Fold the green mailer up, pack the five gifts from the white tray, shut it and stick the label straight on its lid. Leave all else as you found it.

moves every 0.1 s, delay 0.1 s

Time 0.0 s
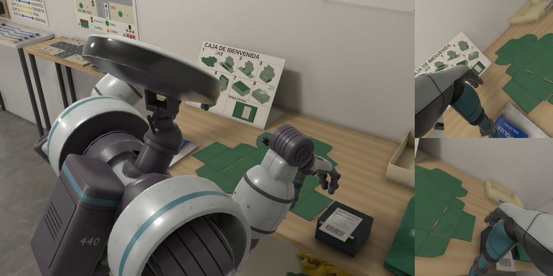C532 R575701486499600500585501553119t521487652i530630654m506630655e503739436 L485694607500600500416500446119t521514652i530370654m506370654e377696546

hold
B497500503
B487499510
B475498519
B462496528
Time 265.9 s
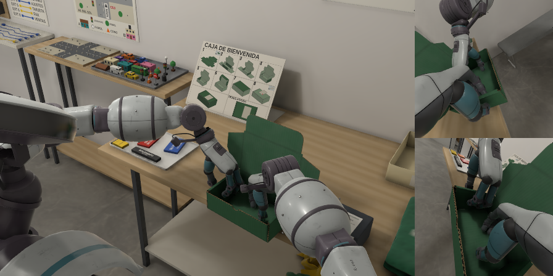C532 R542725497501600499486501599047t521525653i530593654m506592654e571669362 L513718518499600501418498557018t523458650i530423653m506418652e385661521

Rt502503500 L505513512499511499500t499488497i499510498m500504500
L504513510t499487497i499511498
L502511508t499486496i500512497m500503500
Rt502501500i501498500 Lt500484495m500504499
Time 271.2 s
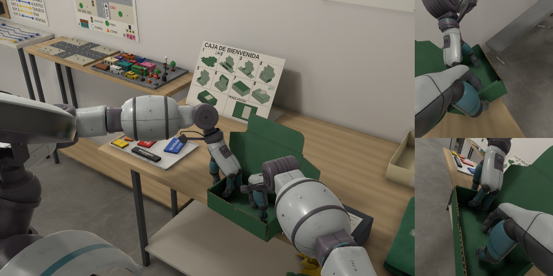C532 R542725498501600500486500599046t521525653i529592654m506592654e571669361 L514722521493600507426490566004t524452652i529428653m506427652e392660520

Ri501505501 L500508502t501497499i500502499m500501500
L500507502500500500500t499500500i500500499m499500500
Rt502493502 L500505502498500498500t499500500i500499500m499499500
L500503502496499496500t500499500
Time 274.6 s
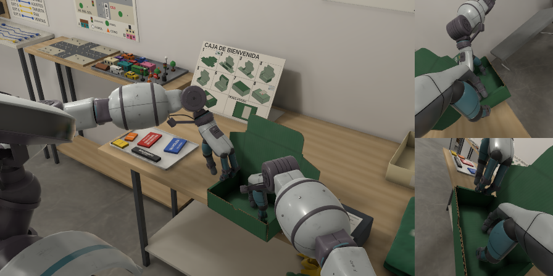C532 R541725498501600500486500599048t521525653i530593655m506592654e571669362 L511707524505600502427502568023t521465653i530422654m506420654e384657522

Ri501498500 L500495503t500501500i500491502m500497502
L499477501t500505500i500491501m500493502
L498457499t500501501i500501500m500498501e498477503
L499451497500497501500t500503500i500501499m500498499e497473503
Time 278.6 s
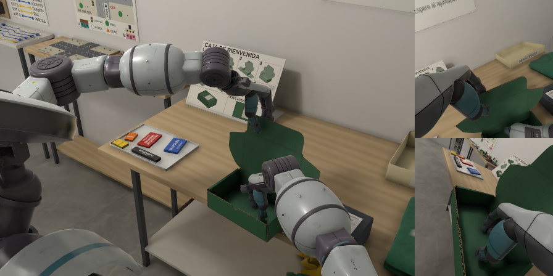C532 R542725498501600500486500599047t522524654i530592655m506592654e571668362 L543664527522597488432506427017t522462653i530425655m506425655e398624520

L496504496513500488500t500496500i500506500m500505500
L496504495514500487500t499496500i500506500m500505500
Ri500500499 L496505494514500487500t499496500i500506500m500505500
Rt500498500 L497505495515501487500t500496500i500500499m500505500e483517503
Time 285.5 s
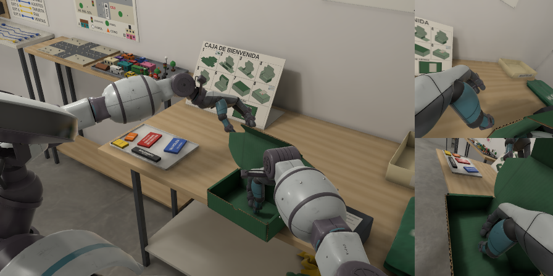C532 R539725503491599491491509599012t522543652i530574654m506579652e569668371 L531686561551567446432493427074t521489653i530395655m506395654e383661521

L500500499
Rt499490502i500507502m500500502
Rt499489503i500509503m500501503
Ri500510503
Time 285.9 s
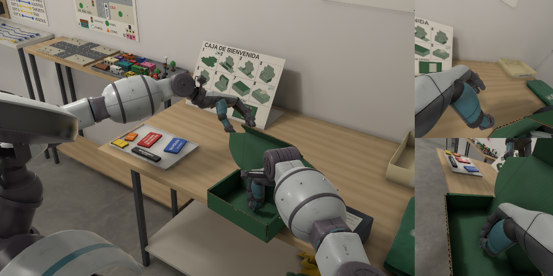C532 R539725502491599490491509599011t521542652i530572653m506576652e569668371 L531686560551567446432494427074t521489653i530395655m506395654e382661521

R501509498i500510503m500502504 L501502501
Ri501510502m500503504 L501507498
Ri501509502m500503504 L500516493
Ri501508502m499504504 L497518487
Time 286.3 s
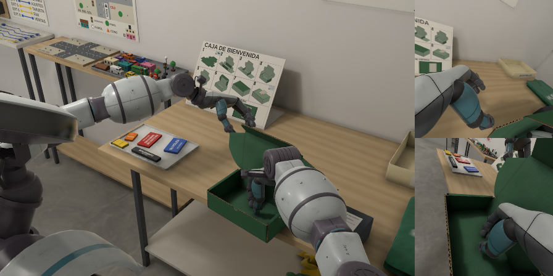C532 R539725502491599490491509599017t521539653i530577654m506575653e569668371 L531687560551567446432494427074t521489653i530395655m506395654e382662521

L492513484
Rm499505504 L488505482499501500500
Rm500506504 L486501480
L491499478t500498500i500502500m500501500e480496500
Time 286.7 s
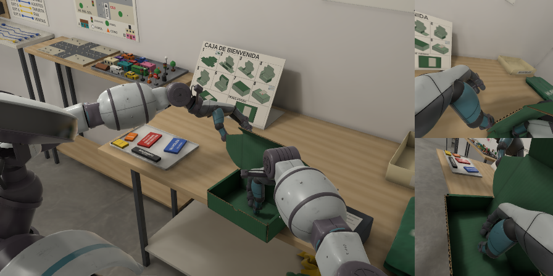C532 R539725503491599490491509599018t521539653i530579655m506575654e569668371 L526691551551567446432493427072t520487653i530395655m506395654e373664521

Ri500504501m500507504 L497499476500500500500t501501500i500501500
L504499474t501498500i500504500m500503500
Rm500508504 L509501474t502500500i500501500m500501500
Ri500503501 L514501476t502494500i500505500m500502500
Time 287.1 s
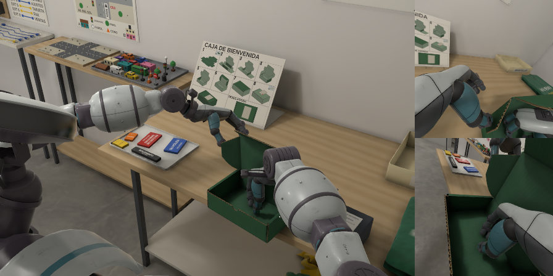C532 R539725503491599490491509599018t521539653i530579655m506575654e569668371 L525690543551567446432494427067t519484653i530397655m506397654e369663521

Rm500509504 L517501478t503485498i500510499m500505499
Ri500502501 L518501480t503483498i500512499m500507499e511497501
Rm499510504 L517501483t503477496i500516498m500510499e511496501
Ri499501500 L514501488t502486498m500509499e509498501
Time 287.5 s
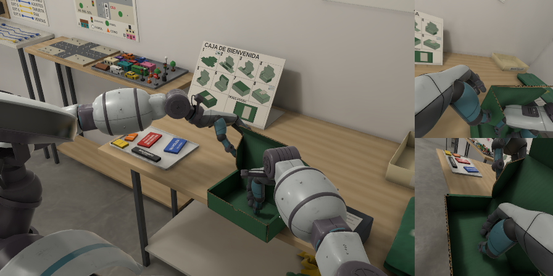C532 R539724502491599490491509599018t521539653i530579655m506575654e569668370 L531690533551567446432493427044t521469651i530408654m506402654e373662521

L511501491t502495500i500505500m500505500e507501500
Rm500511504 L508502494t501500501i500503500m500506500e505500500
Ri499500500 Lt501499501i500503500m500505500
Ri500499500 Lt501496500i500505500m500506500
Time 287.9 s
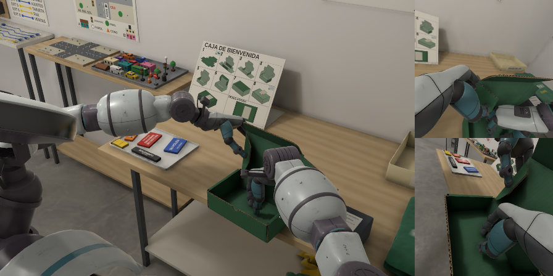C532 R539725502491599490491509599018t521539653i529579655m506575654e569668370 L534690530551567446432493427026t521460651i530417653m506412653e375661521

Rm500512504 L502502501t502493499i500506500m500505500
Lt502492498i500507499m500505500
Lt501490497i500508498m500505499
Ri500498500m500512505 Li500508498m500504499
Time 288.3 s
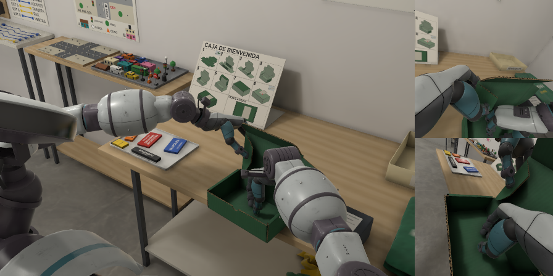C532 R539725502490599490491509599018t521539653i530579655m506576654e569668370 L535690529551567446432493427016t522455650i530421653m506418653e375662521

Ri500498499m500512505 Lt500499500i500503500m500501500
Ri500497499m500513505
Lt500500501i500502500m500500501
Ri500499500m499513505 Lt500498500m500501500
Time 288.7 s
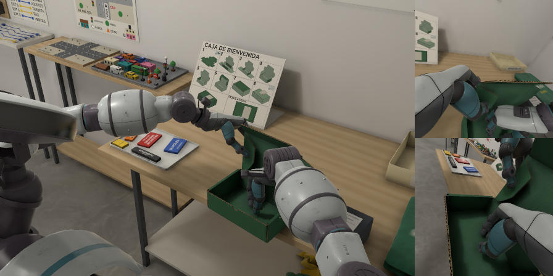C532 R539725502491599490491509599017t521539653i530577654m506576654e569668370 L534690530551567446432493427014t522455650i530422653m506420653e375662521

L502502500
Ri500501500m499514505 Lt500496499i500504499m500502500
Rm499514506
Lt500494499i500505499m500502500
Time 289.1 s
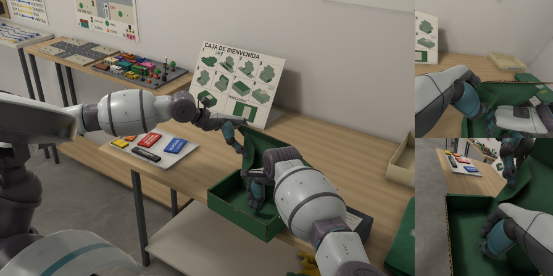C532 R539725502491599490491509599018t521539653i530577654m506576653e569668370 L535690529551567446432493427012t522454650i530423653m506421653e375662521

Lt500492498i500507498m500502499
Rm499514506 Lt501491497i500508498m500503499
Rm499515506 Lt500493498i500506499
Rm499515507 Lt499499500i500503500m500501501
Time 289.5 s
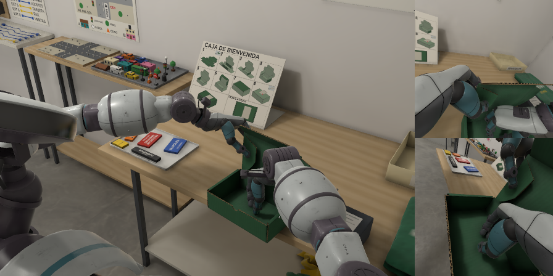C532 R539725502491599490491509599018t521539653i530577654m506576653e569668370 L535690529551567446432493427005t522450650i530426653m506423652e375662521

Lt499499500i500503500
Rm500515507 Lt500496499i500505499m500501500
Lt500492497i500506498m500502499
Rm500516506 Lt500494498
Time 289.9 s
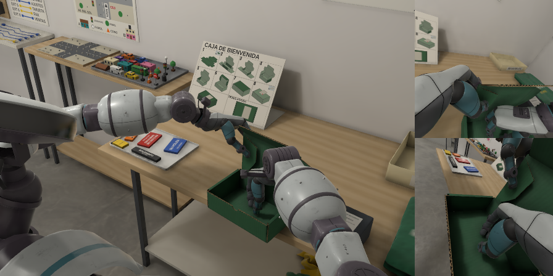C532 R539725502491599490491509599018t521539653i530577654m506576654e569668370 L535690529551567446432493427005t522450650i530427653m506424653e375662521

Lt499497499i500503499m500502500
L500501502t500494499i499505499m500502500
L499501503t500492498i499507499m500503500
L498500503t500496499i500504499m500501500
L498500504t500500499i501500499m500500499
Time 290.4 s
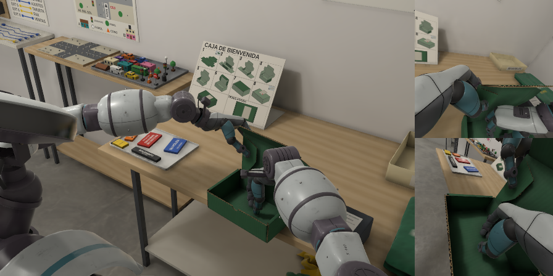C532 R539724502491599490491509599018t521539653i530577654m506577654e569668370 L534690529551567446432493427004t522450651i529427654m506425654e375662521

Rm499516507 L497499505t500499499i501501499m500501499
L496498505t500499499m500501499
Rm499517507 L496498505
L497499505t500499499i499502499m500501499
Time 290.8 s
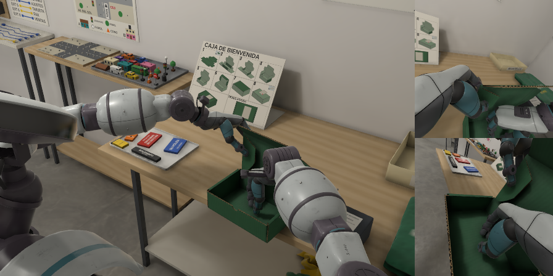C532 R539724502491599490491509599018t521539653i530577654m506576655e569668370 L533689531551567446432493427008t521452651i531425654m506423654e374661521

R498504497t500498500i500502500m499520506 L495498507t500501499i499499499m500498499
R494488492 L492496511t500508500i499494499m500493499
R490471489t500497500i500503500m499520504e506484493 L489493514t501504500i500497500m500496500
R488456487t500495500i500505500m500509499 L487489515t501509501i500495500m500495501
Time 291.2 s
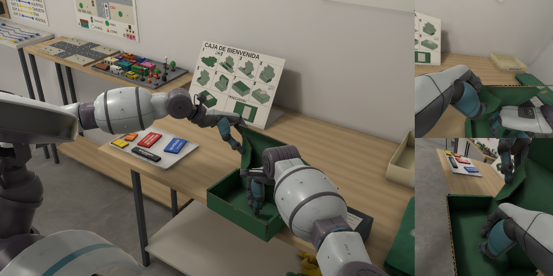C532 R538721500491599489491510599029t521537653i530579654m505593660e570665369 L530688534551567446432493427017t521457651i530421653m506419653e371661522

R491450484500502503500t500498500i500503500m501491496 L485482515t501509501i500495500m500497501
R499454480501506506500t500495500i500505501m501489496 L486471515t500512502i500492501m500493501e492486502
R511460478503512510500t500497500i500503500m501490496 L486462513t500507502i500495501m500496501e492480503
R523466474505517514500t500494500i500506500m500499498 L484459509t500507501i500494501m500494501
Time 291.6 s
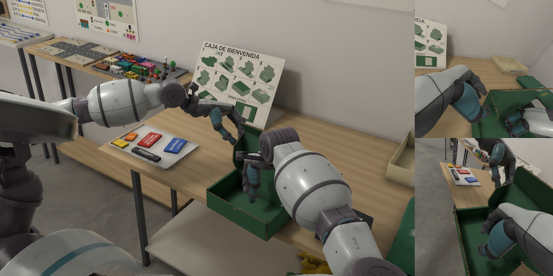C532 R535702494485599492497508600033t521533653i530584655m506588656e573659360 L525678540551567446432493427034t521468652i530414654m506413654e367655522

R531470472506521518500t500497500i500502500m500500499 L479468495
R534472471506523520500t500495500i500505500m500504500e506495441 L472481477t500507500i500494500m500493500
R535473470507524520500t500498500i500502500m500502500 L466493463t500502500i500499500m500499500
R534473470507524519500t500495500i500505500m500505500 L464497458500501500500i500501500m500501500e458495493
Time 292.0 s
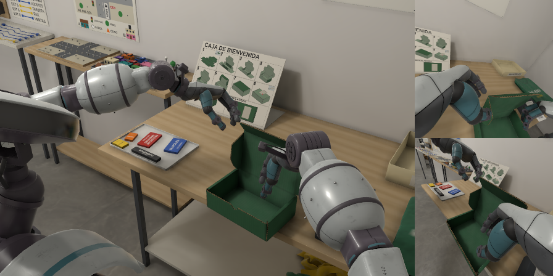C532 R547689482461592509526501597040t521528653i530589655m506589655e575657336 L515667536551567446432494427047t521474653i530408654m505407655e355651522

R533474470507523519500t500498500i500501500m500501500 L470501459501504501500t500496500i500504500m500505500e465496493
R534475471507523520500t501495500i500504500m500504500 L481505462504508503500i500504500m500505500e481496496
R535477477507522518500t501498500i500501500m500501500 L495511467508512505500t500496500i500505500m500505500
R534483488505518515500t500495500i500505500m500505500 L507517471512517507500t500497500i500504500m500504500
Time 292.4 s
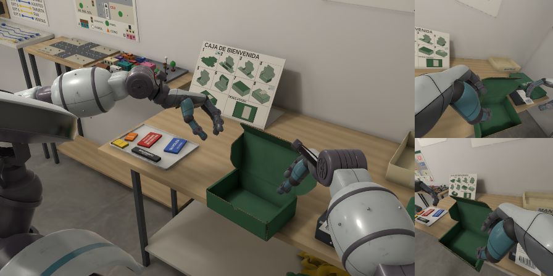C532 R560676471446576535557503582048t521524653i530592655m506592655e573654314 L503668520547570447428496431040t521472653i530412654m506412655e346650520

R533488506504512511500t500493500i500507500m500507500 L517521475515521509500t500497500i500504500m500505500
R534497525502507506500t500490500i500510500m500510500 L523525478517524510500t500497500i500504500
R534501538t500490500i500509500m500509500e505508536 L526526478518525510500t500497500i500504500m500505500
R534502543i500506500e505507544 L527526478519525509500t500497500i500504500m500503500
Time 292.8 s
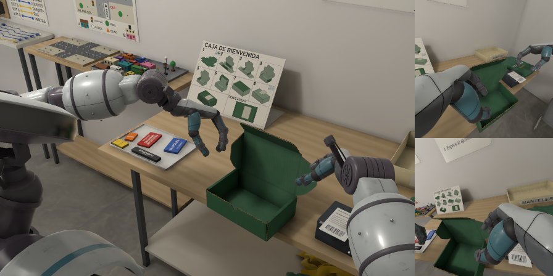C532 R575672478443567547568507573068t521514653i530602655m506602655e574655320 L510679508518588456408499460030t522468653i530418654m506418655e362650523

R533502543t500497500e504505549 L526524477519524509500t500496500i500504500m500504500
R533502543 L525525476519524509500t500496500
R531505541 L525527480517522508500t500496500i500503500m500503500e550494499
R526512536 L526531486514518507500t500499500i500499500m500501500e545497497
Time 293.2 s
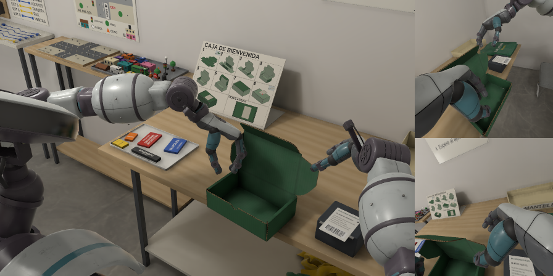C532 R588672493442566547568507573073t521511653i530605655m506605655e575658340 L518688500498597476401495489023t522464653i530421654m506422655e383648523

R517525526 L525536496510512505500t500497499i500503499m500502499e537504496
R505540514 L524542506t499500500i500501500m500501500e528515495
R498540505 L521545512t500499500i500501500e521523494
R497521502 L517546514500500499500t500495499i500502499m500502499e515524494
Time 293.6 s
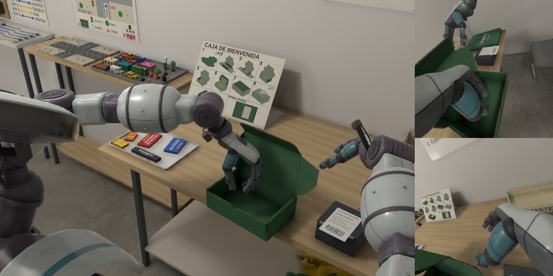C532 R594685502442567547568507573073t521511653i530605655m506605655e574664347 L528705500489599488401489503019t521462653i530423654m506423654e397653520

L512541513t501489497i500506498m500503498e511520495
L508534510t500501500i500500501m500499500
L505526507t500503501i500497501m500499501
L504522505t500501501i500499501m500500501
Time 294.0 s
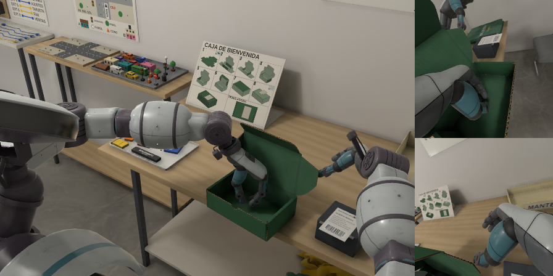C532 R594687502443567548568507573073t521511653i530605655m506605655e574664347 L533721505489599488401489503012t522457652i530425654m506424654e400660518

L503516503t500502501i500499500m500499500
L501509502m500497502
Li500497501m500494503
R501502501 Lm500493503
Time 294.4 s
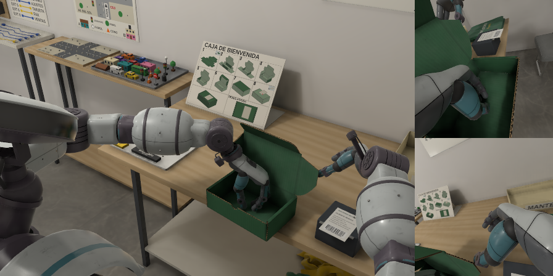C532 R593687501443567548569506573073t521511653i530605655m506605655e574664347 L535724505490599489400491503013t522460653i530426654m506428652e401662518

Li500496501m500492503
R498507502 Lm500491504
R493515503 Li500495501m500491504
R488519500 L499508501i500495502m500490505
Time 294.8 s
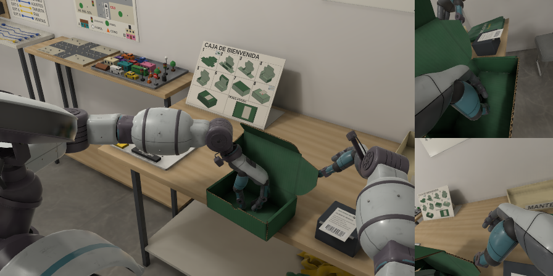C532 R592690502443567548568506573073t521511653i530605655m506605655e574665347 L535724505491599489400491503015t522461653i530425654m506427652e401662518

R486513493 Lm499489505
R484505487 Li500495502m499488505
R482501485 Li500494502m499488505
R479500488t501500500i500499500m500499500 Lm499487506
